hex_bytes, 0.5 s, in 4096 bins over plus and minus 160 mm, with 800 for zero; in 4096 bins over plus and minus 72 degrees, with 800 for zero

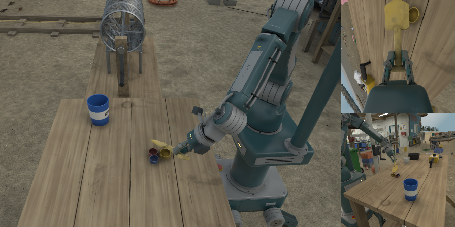R 66 616 581, -58 80 14, 80 53 29, 15. Base. Camera 729, 4 63 78, 100 -6 0

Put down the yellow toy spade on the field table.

63C8529A48CB84231AFFF800800800
